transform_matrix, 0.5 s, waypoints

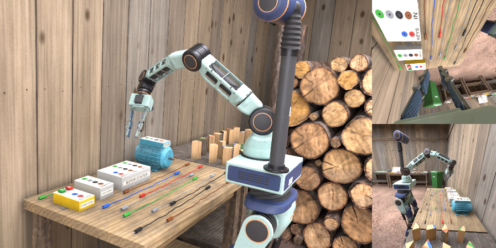R 576 111 276, -16 55 -82, -96 -28 0, 30. Base. Camera -429 1419 646, 48 -85 -19, -86 -50 6
matrix: 0.232 -0.959 -0.161 0.576 -0.783 -0.282 0.554 0.111 -0.577 -0.002 -0.817 0.276; gripper: 0.030
base: 0.000 0.000 0.000

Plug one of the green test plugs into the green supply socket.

matrix: -0.108 -0.987 0.119 0.714 -0.695 0.161 0.701 0.225 -0.711 -0.007 -0.704 0.189
